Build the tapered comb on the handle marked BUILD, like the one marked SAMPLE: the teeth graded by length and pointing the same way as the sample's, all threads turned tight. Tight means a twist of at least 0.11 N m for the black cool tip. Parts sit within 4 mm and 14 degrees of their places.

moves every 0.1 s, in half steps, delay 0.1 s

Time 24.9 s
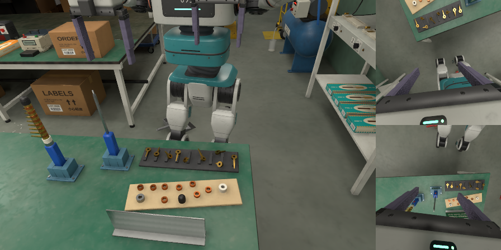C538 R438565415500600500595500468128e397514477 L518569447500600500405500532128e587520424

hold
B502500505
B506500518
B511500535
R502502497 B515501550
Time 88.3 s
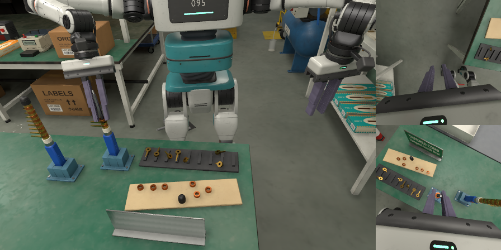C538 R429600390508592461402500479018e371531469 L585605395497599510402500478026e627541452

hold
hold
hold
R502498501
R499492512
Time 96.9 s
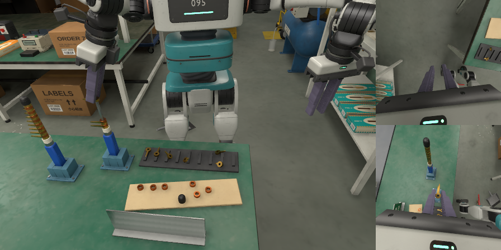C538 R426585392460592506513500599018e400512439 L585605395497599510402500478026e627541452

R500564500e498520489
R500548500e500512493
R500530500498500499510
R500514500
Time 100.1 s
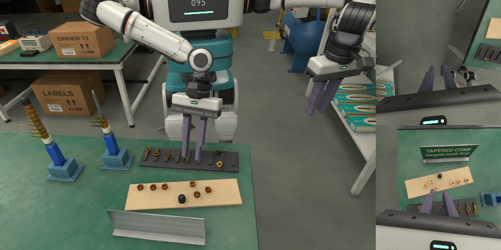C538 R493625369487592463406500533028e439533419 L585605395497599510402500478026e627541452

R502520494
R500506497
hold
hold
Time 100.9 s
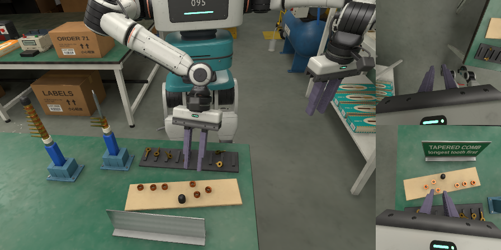C538 R493631366488592462405500531028e440536418 L585605395497599510402500478026e627541452

R492542474
R495544484
R497538490e511522498
R498528496e511514498
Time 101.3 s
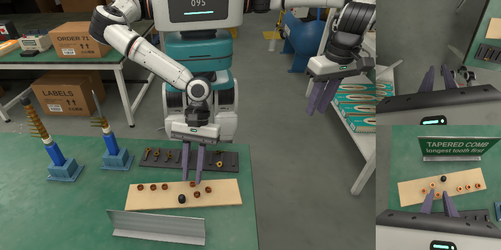C538 R492640362487592462405500531028e442542418 L585605395497599510402500478026e627541452

R500520500
R500510500
hold
R500500500
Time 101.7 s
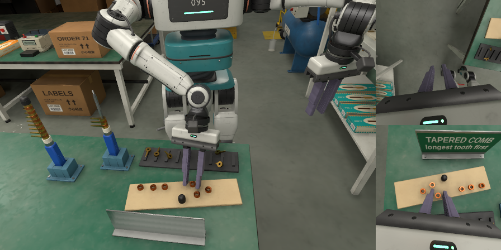C538 R492643362488592462405500531028e442544418 L585605395497599510402500478026e627541452

R500500500500500500489
hold
hold
hold
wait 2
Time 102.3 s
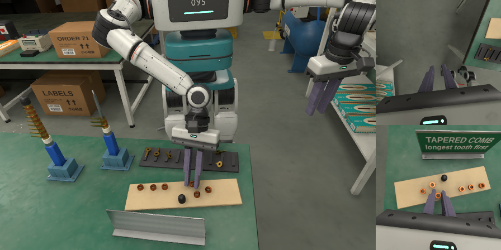C538 R492643362487592462405500531018e442544418 L585605395497599510402500478026e627541452

R500492500
R500476500
R496452502500498500500
R488424506500496500500
R479408509500494500500
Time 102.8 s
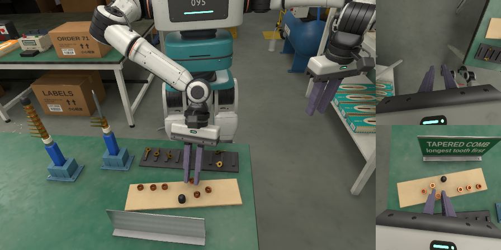C538 R491635362488592462405500530018e438537418 L585605395497599510402500478026e627541452

R469404512502488501500
R463406517502484501500e435434524
R453410520500482500500e428438531
R448414524500482500500e423446538
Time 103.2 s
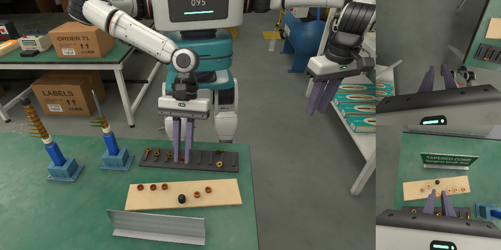C538 R484614365492591460402500520018e424523423 L585605395497599510402500478026e627541452

R444418526502482501500
R440422525502482501500
R436426527502482501500
R432428529503482500500
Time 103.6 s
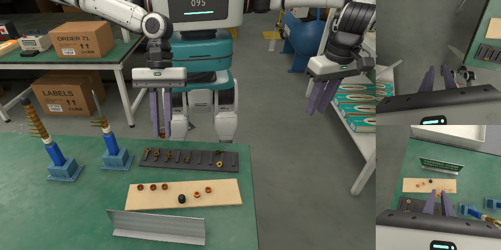C538 R471596371497591459400500506018e406515434 L585605395497599510402500478026e627541452

R428432531503482500500
R426436533502482501500
R424442533500482500500e430500572
R420448535500482500500
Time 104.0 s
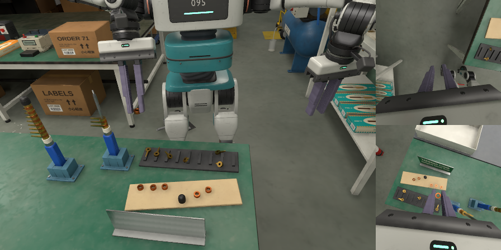C538 R455581378504592460400500492018e388514449 L585605395497599510402500478026e627541452

R416454537502484501500
R417464536502486501500
R422478532502492501500
R438490527502496501500
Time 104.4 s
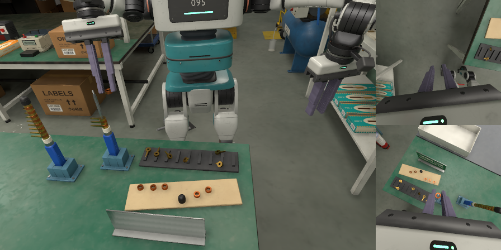C538 R437572386509591460402501480018e375521465 L585605395497599510402500478026e627541452

R460498518
R477502508
R489502502
hold
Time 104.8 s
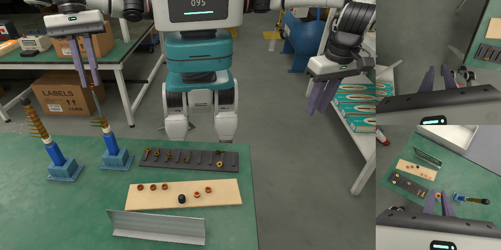C538 R429571389509592461402501479018e373524469 L585605395497599510402500478026e627541452

hold
hold
R500508500
R498516499
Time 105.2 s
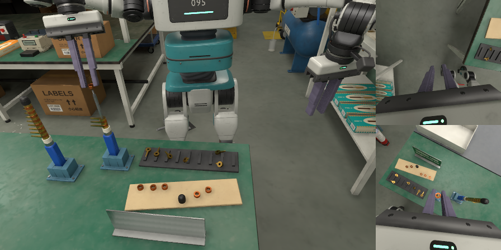C538 R429572389509592461402500479018e373525469 L585605395497599510402500478026e627541452

R498522499
R500526500
R502528501
R500534500
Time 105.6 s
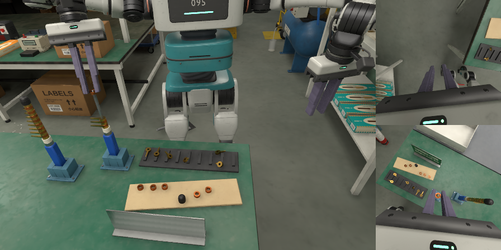C538 R429577389509592461402500479018e372527470 L585605395497599510402500478026e627541452

R500548500e496508505
R500560500
R500562500
R499562502
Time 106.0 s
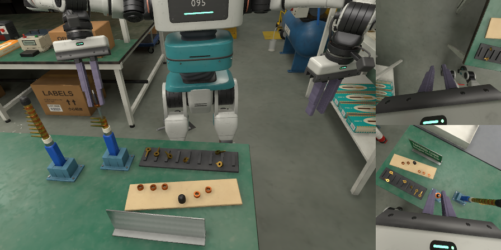C538 R429590389509592461402500479018e371529470 L585605395497599510402500478026e627541452

R499546502
R500528500500500500510
R502514501
hold
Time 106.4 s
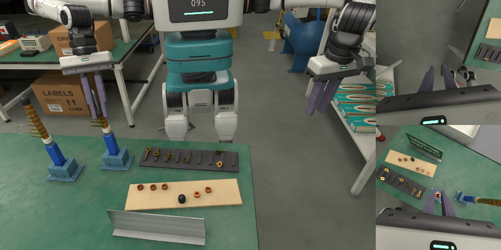C538 R429597389509592461402500479022e371532470 L585605395497599510402500478026e627541452

R500500500
R499498502
R497492510
R497484525
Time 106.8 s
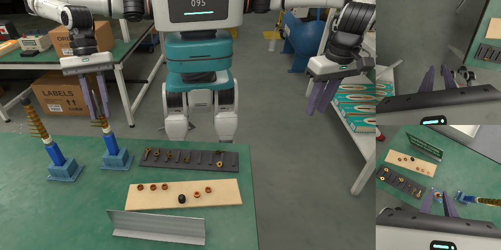C538 R428596390509592461402500479028e370532471 L585605395497599510402500478026e627541452

R501478550499502502500
R510482567500504500500
R539504558500512500500
R570532539500520500497e519466450
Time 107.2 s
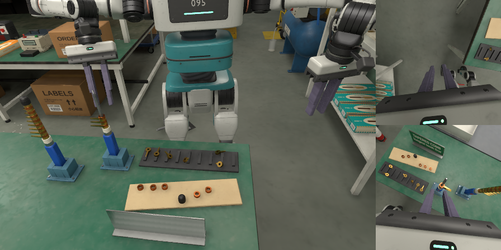C538 R432594403507591460401500484028e369534476 L585605395497599510402500478026e627541452

R585548520502522501500e543448407
R584554507501524498500e560454390
R581560497501524498500
R575566493500524497500
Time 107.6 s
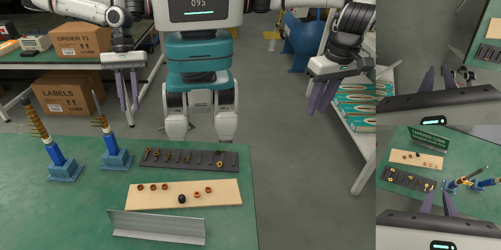C538 R450606405498592460400499502025e382524452 L585605395497599510402500478026e627541452

R566574484500524497500
R554578480500522497500
R535572479498516499500e561532440
R517560480498510499500e538528466
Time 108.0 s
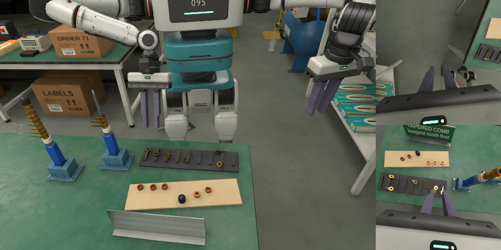C538 R462622401493592461402499517025e399530433 L585605395497599510402500478026e627541452

R505536486
R500516493
hold
hold
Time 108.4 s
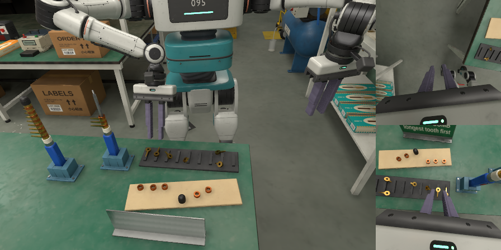C538 R463627399492592461402500519025e401533431 L585605395497599510402500478026e627541452

hold
R496508492
R495518484
R495532476
R496542475
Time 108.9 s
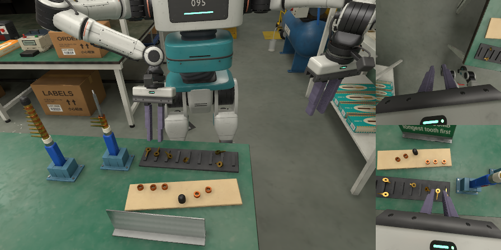C538 R462630397492592460402500519025e401535431 L585605395497599510402500478026e627541452

R499544482
R499538492
R500528497e506514495
R498520499e505508496
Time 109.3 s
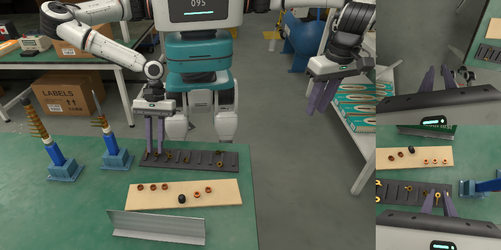C538 R462639393492592461402500519025e402540429 L585605395497599510402500478026e627541452

R500510500e504506498
Re500502500
hold
R500500500500500500491
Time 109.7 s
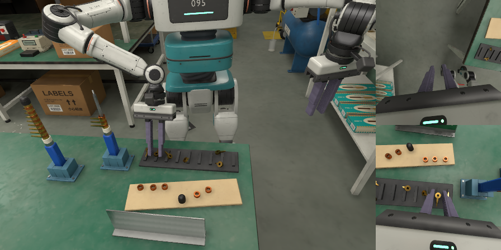C538 R462641393492592460402500519025e403541429 L585605395497599510402500478026e627541452

hold
hold
hold
R500498500
R500484497
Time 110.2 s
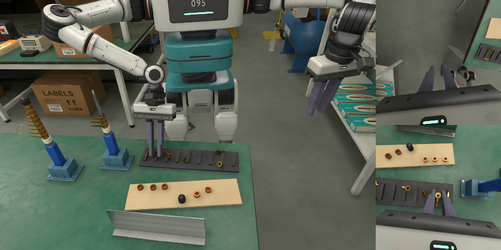C538 R462641393492592460402500519018e403541429 L585605395497599510402500478026e627541452

R499464494500498500500
R496438492500490500500
R494420491502480501500e470444528
R495422494500472500500e467446535
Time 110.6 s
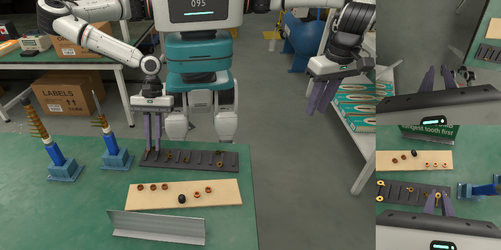C538 R461628392495592460401500511018e398533433 L585605395497599510402500478026e627541452

R495434496500466500500
R494442501502464501500
R496442502500464500500
R495442504500462500500
